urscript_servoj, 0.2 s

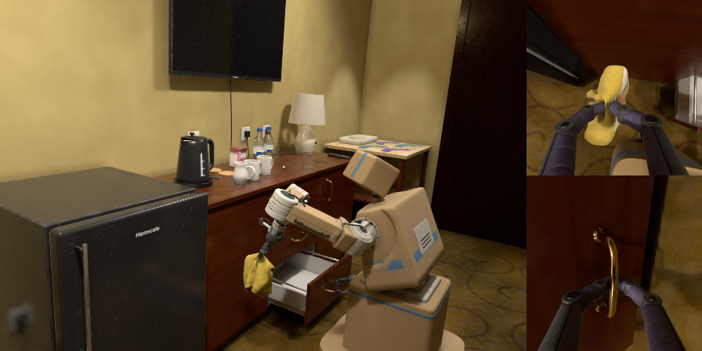R joints 22 43 -76 91 54 -23 -133, 403 -317 177, 83 -1 -56, -56 1 -83, 0, tips 0 -6 146, 0 3 145. L joints 146 41 -103 127 -84 -2 -85, 499 282 539, 42 8 -90, 18 -98 0, 0, tips 0 0 144, 0 -17 145. Torso joints 10. Base. Camera -388 1593 1232, 55 -80 -22, -81 -58 5
servoj([0.3820, 0.7489, -1.3187, 1.5893, 0.9445, -0.4046, -2.3279]) # right
rq_move(255) # right
set_thumb([0.000, -0.006, 0.146]) # right
set_index([0.000, 0.003, 0.145]) # right
servoj([2.5541, 0.7181, -1.8047, 2.2152, -1.4684, -0.0424, -1.4856]) # left
rq_move(255) # left
set_thumb([0.000, 0.000, 0.144]) # left
set_index([0.000, -0.017, 0.145]) # left
set_torso([0.010])
set_base([0.000, 0.000, 0.0000])

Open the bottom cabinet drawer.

servoj([0.3458, 0.7489, -1.3296, 1.5996, 0.9875, -0.3836, -2.3477]) # right
set_thumb([0.000, 0.022, 0.127]) # right
set_index([0.000, -0.031, 0.118]) # right
set_thumb([0.000, -0.023, 0.128]) # left
set_index([0.000, 0.021, 0.123]) # left
set_base([0.000, 0.000, -0.0001])
